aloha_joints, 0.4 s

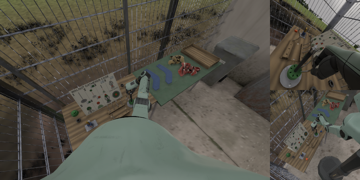R joints 15 37 44 42 -98 -109, 633 -9 127, -3 13 -99, -6 99 13, 0, tips 19 46 148, 22 68 150, 8 54 76, -14 52 68. Torso joints 831. Base. Camera 101 -7 979, 55 -6 -83, -10 -99 0
[0.267, 0.649, 0.774, 0.731, -1.704, -1.901, 0.00, 0.019, 0.046, 0.148, 0.022, 0.068, 0.150, 0.008, 0.054, 0.076, -0.014, 0.052, 0.068, 0.831, 0.000, 0.000, 0.000]

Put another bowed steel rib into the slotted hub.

[0.239, 0.663, 0.813, 0.742, -1.725, -1.845, 0.03, 0.019, 0.041, 0.148, 0.021, 0.073, 0.150, 0.008, 0.052, 0.084, -0.014, 0.049, 0.077, 0.831, 0.000, 0.000, 0.000]
